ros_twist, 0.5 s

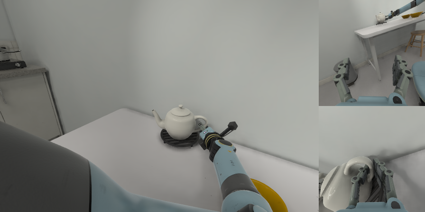R 596 -664 62, 97 -17 -18, -25 -59 -77, 8. L 454 354 -17, 37 -92 -10, -91 -34 -25, 104. Camera 19 -361 441, 90 -17 -40, -18 -98 0

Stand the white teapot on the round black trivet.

right_twist: {linear: {x: 0.000, y: -0.001, z: -0.004}, angular: {x: -0.06, y: 0.03, z: 0.00}}
right_gripper: {position: 0.030}
left_twist: {linear: {x: 0.000, y: 0.000, z: 0.000}, angular: {x: 0.00, y: 0.00, z: 0.00}}
left_gripper: {position: 0.104}
